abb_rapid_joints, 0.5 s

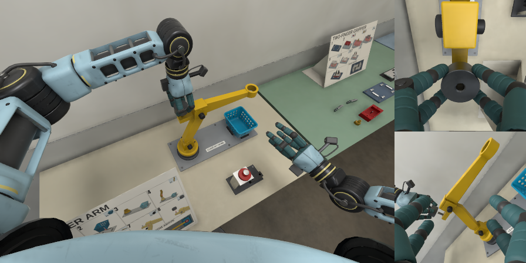R joints 18 94 -72 128 -110 -40 -43, 409 -227 323, 78 62 -8, 26 -43 -86, 73, tips 18 -45 131, 19 45 131, -19 45 131, -19 -45 131. L joints 82 26 -80 90 -98 97 -87, 492 77 343, -1 2 -100, -86 -50 0, 28, tips 19 22 130, 19 -22 131, -19 -22 131, -19 22 130. Torso joints 927. Base. Head 3 57. Camera 124 2 764, 54 3 -84, 5 -100 0
T_ROB_R: MoveAbsJ [17.8,93.8,-72.0,127.8,-109.9,-39.6,-43.0], vmax, fine, tool0;
T_ROB_R: g_MoveTo 73.1;
T_ROB_R: Set_thumb [18.2,-44.8,131.2];
T_ROB_R: Set_index [18.6,44.5,131.4];
T_ROB_R: Set_middle [-18.6,44.7,131.3];
T_ROB_R: Set_ring [-18.6,-45.0,131.0];
T_ROB_L: MoveAbsJ [81.9,25.9,-79.9,89.6,-97.5,97.4,-87.1], vmax, fine, tool0;
T_ROB_L: g_MoveTo 27.6;
T_ROB_L: Set_thumb [19.1,21.7,130.4];
T_ROB_L: Set_index [18.6,-22.2,130.6];
T_ROB_L: Set_middle [-18.6,-22.0,130.5];
T_ROB_L: Set_ring [-18.6,22.3,130.4];
Set_torso [927.2];
Set_base [0.0,0.0,0.0];
Set_head [3.1,57.0];

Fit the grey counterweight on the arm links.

T_ROB_R: MoveAbsJ [17.8,93.8,-72.1,127.8,-109.9,-39.6,-43.0], vmax, fine, tool0;
T_ROB_R: g_MoveTo 73.5;
T_ROB_R: Set_thumb [18.2,-44.9,131.2];
T_ROB_R: Set_index [18.6,44.8,131.4];
T_ROB_R: Set_middle [-18.6,44.6,131.1];
T_ROB_R: Set_ring [-18.6,-45.5,131.2];
T_ROB_L: MoveAbsJ [81.4,24.9,-80.8,88.3,-98.3,97.1,-87.3], vmax, fine, tool0;
T_ROB_L: g_MoveTo 12.6;
T_ROB_L: Set_thumb [18.5,7.2,125.9];
T_ROB_L: Set_index [19.6,1.5,120.7];
T_ROB_L: Set_middle [-17.6,2.8,119.9];
T_ROB_L: Set_ring [-17.6,-1.8,120.4];
Set_base [0.1,-0.2,0.0];
